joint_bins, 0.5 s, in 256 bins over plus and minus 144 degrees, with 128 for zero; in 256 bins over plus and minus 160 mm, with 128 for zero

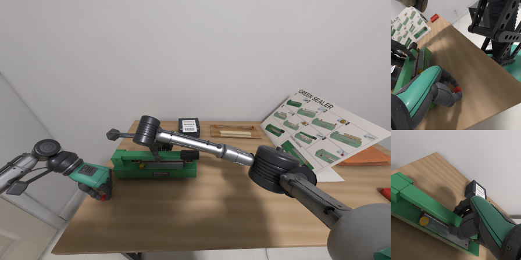R joints 72 13 -70 95 28 -98 77, 533 39 99, -1 0 -100, 98 -17 -1, 27, tips 15 25 125, 21 67 125, 4 67 126, -12 67 122, -27 66 109. L joints 42 52 -36 92 97 -92 -74, 434 241 25, -11 2 -99, 19 98 0, 4, tips 15 -34 124, 16 -61 125, 7 -45 62, -10 -42 56, -22 -41 51. Torso joints 231. Base. Head -12 29. Camera 152 -18 496, 78 -18 -60, -20 -98 3

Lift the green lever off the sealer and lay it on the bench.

128 128 129 129 128 127 128 29 129 139 126 128 125 127 128 124 127 128 127 127 128 127 128 128 128 128 127 128 128 127 0 128 128 128 128 128 128 128 128 128 128 128 128 128 128 128 128 128 128 128 128 128
